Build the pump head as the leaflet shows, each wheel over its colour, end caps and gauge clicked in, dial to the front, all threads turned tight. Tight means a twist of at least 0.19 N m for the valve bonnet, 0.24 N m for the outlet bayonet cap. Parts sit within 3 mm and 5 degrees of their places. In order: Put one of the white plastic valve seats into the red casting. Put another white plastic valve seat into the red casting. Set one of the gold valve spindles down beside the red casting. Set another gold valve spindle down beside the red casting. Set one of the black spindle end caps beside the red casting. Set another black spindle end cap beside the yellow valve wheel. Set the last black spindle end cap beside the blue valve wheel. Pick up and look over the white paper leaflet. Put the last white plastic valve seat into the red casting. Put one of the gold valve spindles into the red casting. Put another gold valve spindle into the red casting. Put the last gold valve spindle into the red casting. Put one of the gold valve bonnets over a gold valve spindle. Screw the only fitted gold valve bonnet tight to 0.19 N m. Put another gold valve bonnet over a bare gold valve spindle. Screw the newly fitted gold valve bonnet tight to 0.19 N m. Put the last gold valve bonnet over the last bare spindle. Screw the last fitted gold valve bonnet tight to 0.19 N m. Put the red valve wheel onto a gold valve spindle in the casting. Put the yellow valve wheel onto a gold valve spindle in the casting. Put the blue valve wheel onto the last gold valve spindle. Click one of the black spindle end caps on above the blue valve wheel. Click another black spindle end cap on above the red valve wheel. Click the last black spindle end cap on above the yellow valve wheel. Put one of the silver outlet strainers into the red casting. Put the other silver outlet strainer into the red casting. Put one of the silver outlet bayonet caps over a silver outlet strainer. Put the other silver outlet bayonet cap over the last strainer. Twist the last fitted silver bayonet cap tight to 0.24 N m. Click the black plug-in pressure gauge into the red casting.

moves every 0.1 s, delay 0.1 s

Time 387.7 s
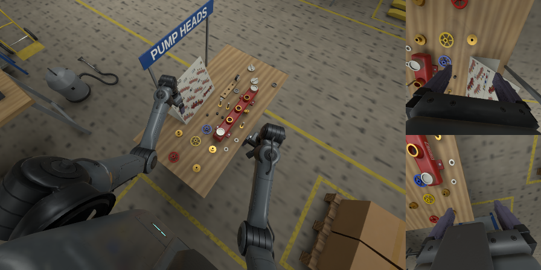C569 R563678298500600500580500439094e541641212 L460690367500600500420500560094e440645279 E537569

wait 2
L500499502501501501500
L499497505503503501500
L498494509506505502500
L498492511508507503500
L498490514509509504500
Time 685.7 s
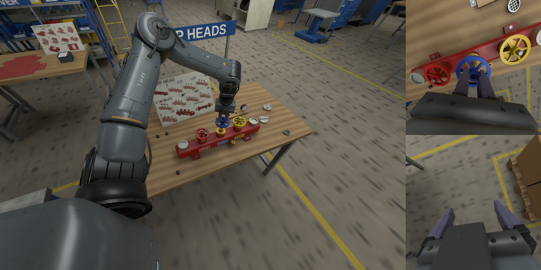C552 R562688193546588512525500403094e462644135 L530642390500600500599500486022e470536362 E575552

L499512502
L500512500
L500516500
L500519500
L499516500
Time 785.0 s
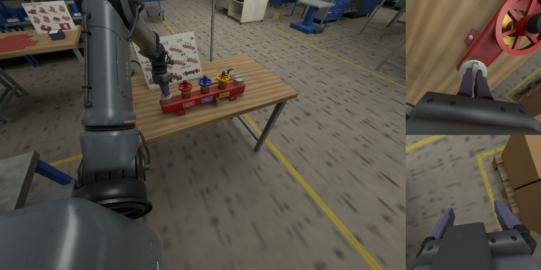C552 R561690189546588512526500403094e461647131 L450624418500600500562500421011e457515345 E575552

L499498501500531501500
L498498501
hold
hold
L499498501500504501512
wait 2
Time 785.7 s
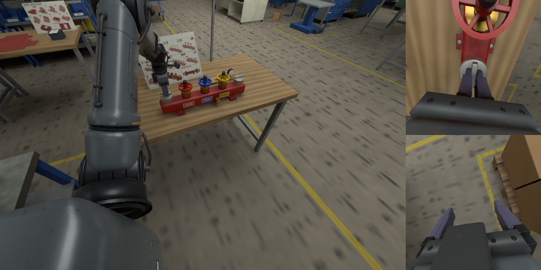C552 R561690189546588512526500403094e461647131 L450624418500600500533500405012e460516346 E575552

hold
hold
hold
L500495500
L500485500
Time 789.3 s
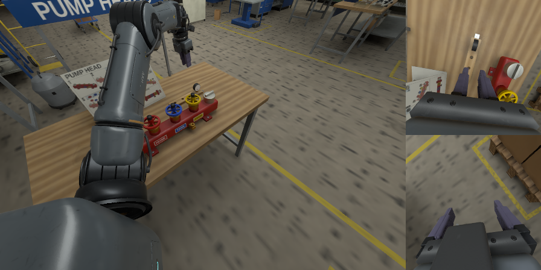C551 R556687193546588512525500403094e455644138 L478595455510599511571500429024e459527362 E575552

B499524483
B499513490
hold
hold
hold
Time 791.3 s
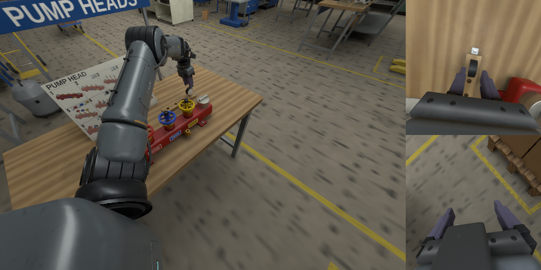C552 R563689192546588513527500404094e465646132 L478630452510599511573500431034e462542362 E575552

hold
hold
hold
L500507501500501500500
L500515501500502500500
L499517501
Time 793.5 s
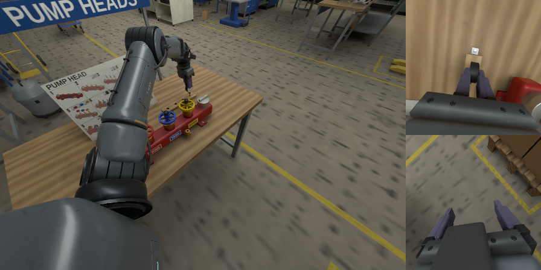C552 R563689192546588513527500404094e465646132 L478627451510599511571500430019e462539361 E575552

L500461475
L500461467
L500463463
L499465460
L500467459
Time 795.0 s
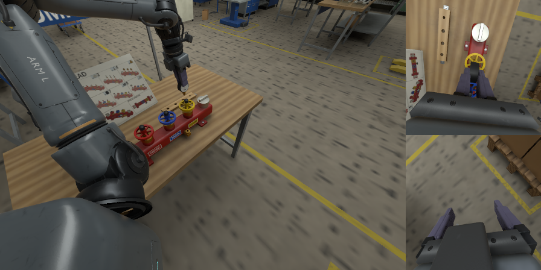C552 R563689192546588513527500404094e465646132 L479589386510599512572501430019e416509325 E575552

L501525457499501500500e466537514
L501535465e477532514
L501543474e487524512
L501547482
L501547489
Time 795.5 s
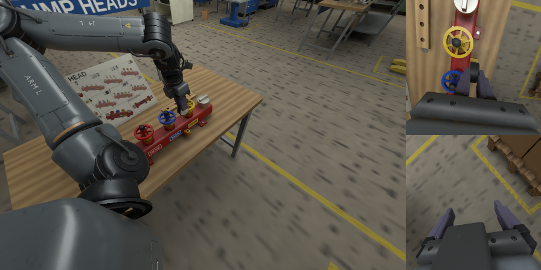C552 R563689192546588513527500404094e465646132 L479609369510599511571500430019e405525332 E575552

L500540494
L500530497
L500518499
L500507500
hold
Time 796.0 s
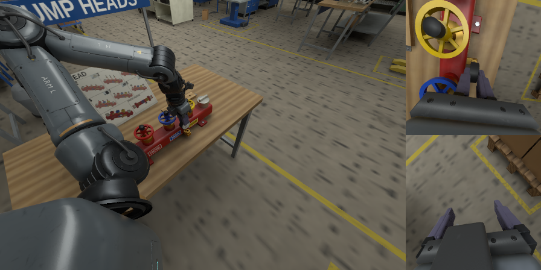C552 R563689192546588513527500404094e465646132 L479623367511599511571500430019e406529337 E575552

hold
L504502503
L507506506
L505507504
L502505502
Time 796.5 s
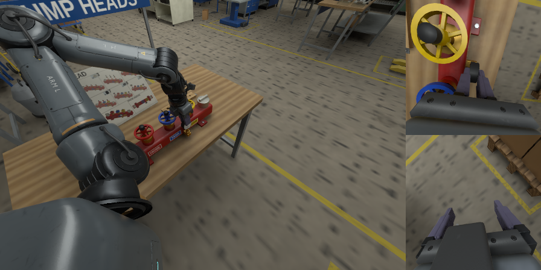C552 R564689192546588513527500404094e465646132 L481625369511599510571500430019e408530339 E575552

L500504500
L500504500
L500505500
L500506500
L500504500
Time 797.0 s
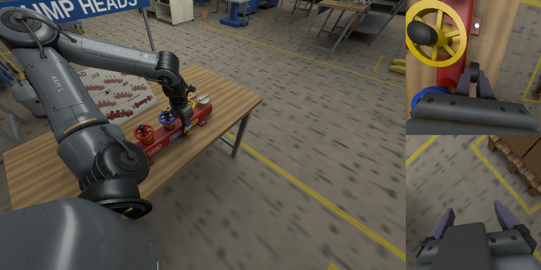C552 R563689192546588513527500404094e465646132 L481628369511599510571500430019e408531341 E575552

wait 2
L500503500
L500505500
L500507500
L500509500
L500511500
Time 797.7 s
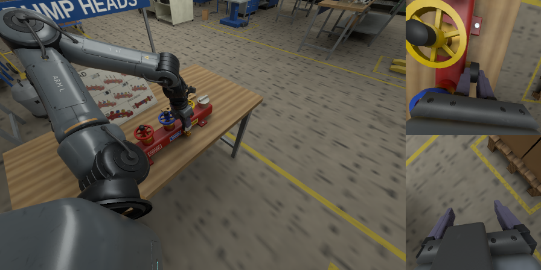C552 R563689192546588513527500404094e465646132 L481629369511599510571500430019e409531341 E575552

L500512499
L499512500
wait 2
L499508500
L499505500
L499502500
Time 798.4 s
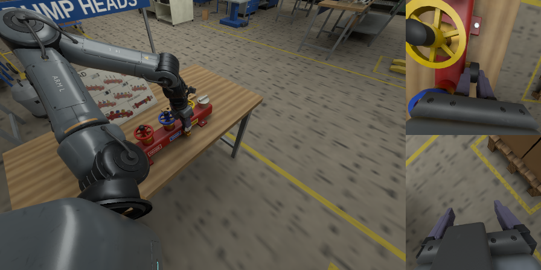C552 R563689192546588513527500404094e465646132 L481629368511599510571500430019e408532341 E575552

L499499500
L499498501
hold
hold
hold
L499498501500500500531
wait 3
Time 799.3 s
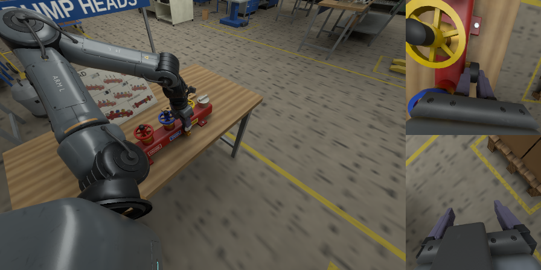C552 R563689192546588513527500404094e465646132 L481629369511599511571500430019e408531341 E575552

hold
hold
hold
hold
L501495499
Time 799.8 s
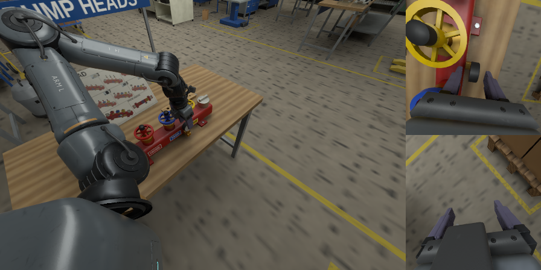C552 R563689192546588513527500404094e465646132 L481628369511599511571500430050e408531340 E575552

L501485499
L502473498
L505463495
L505455495
L502450498
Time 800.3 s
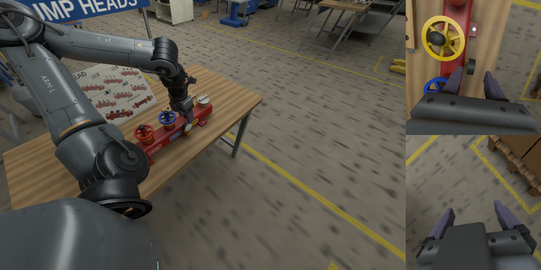C552 R563689192546588513527500404094e465646132 L483612367511599511571500429050e407526335 E575552

L499448501
L498448503
L497454503
L497463504
L497477503
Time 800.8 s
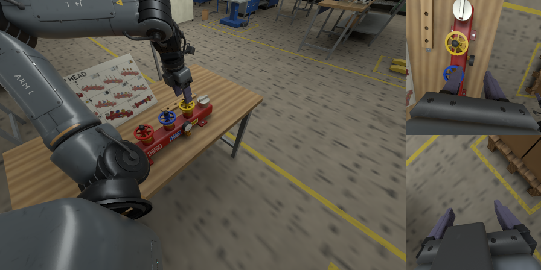C552 R563689192546588513527500404094e465646132 L482586368511599511571500430050e407517326 E575552

L499490501
hold
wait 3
L499501500
hold
hold
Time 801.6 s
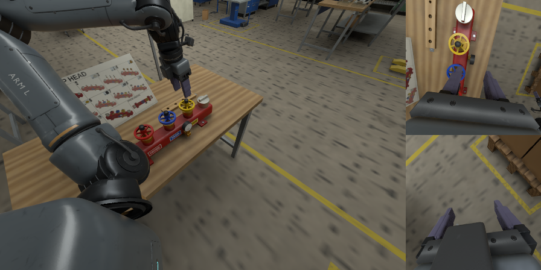C552 R563689192546588513527500404094e465646132 L481584369511599511571500430050e408516325 E575552

hold
hold
hold
hold
hold
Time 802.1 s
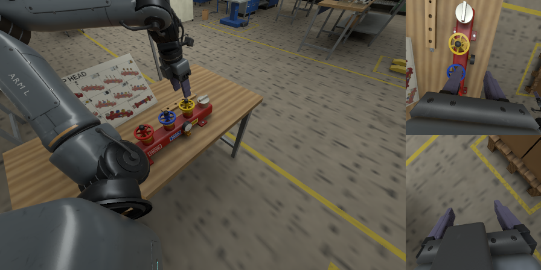C552 R563689192546588513527500404094e465646132 L481584369511599511571500430050e408516325 E575552

hold
hold
hold
hold
hold
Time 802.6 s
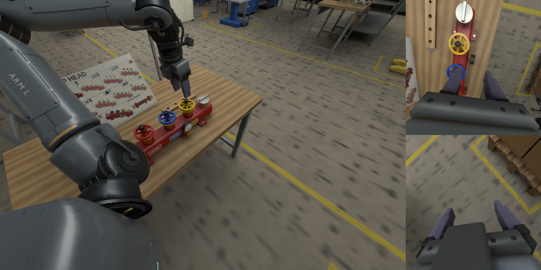C552 R563689192546588513527500404094e465646132 L481584369511599511571500430050e408516325 E575552

done
